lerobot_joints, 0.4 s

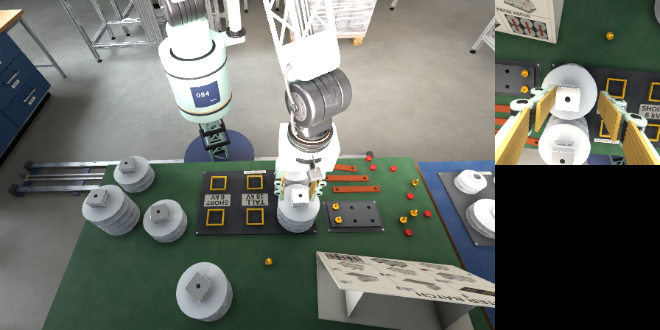R joints -10 41 104 0 34 32, 789 133 219, 1 0 -100, -37 -93 0, 74. Torso joints 202. Base. Camera 1078 -78 852, -56 14 -82, 32 94 -6
{"j1.pos": -10.0, "j2.pos": 41.5, "j3.pos": 104.1, "j4.pos": -0.4, "j5.pos": 33.9, "j6.pos": 32.3, "grip.pos": 42, "t1.pos": 202.5, "forward.pos": 0.0, "left.pos": 0.0, "turn_left.pos": 0.0}

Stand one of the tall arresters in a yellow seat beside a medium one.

{"j1.pos": -3.2, "j2.pos": 41.9, "j3.pos": 99.3, "j4.pos": -0.1, "j5.pos": 38.7, "j6.pos": 34.1, "grip.pos": 42, "t1.pos": 202.3, "forward.pos": -0.1, "left.pos": 0.0, "turn_left.pos": 0.0}
